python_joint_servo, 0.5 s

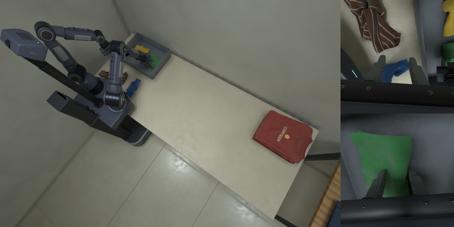R joints -29 69 -20 89 -39 12 146, 570 -44 48, 37 0 -93, -93 -1 -37, 44. L joints -50 20 -34 118 -11 52 95, 358 130 272, 0 0 -100, 94 -33 0, 44. Torso joints 589. Base. Camera 5 -894 1341, 18 28 -94, 57 -81 -13
right.servo_j([-0.503, 1.208, -0.348, 1.549, -0.674, 0.215, 2.551])
right.gripper.move(0.044)
left.servo_j([-0.867, 0.341, -0.590, 2.066, -0.185, 0.903, 1.650])
left.gripper.move(0.044)
torso.move(0.589)
base.move(0.000, 0.000, 0.000)

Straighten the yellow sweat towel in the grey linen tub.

right.servo_j([-0.316, 1.102, -0.019, 1.303, -0.484, 0.813, 2.198])
left.servo_j([-0.868, 0.340, -0.590, 2.066, -0.186, 0.905, 1.651])
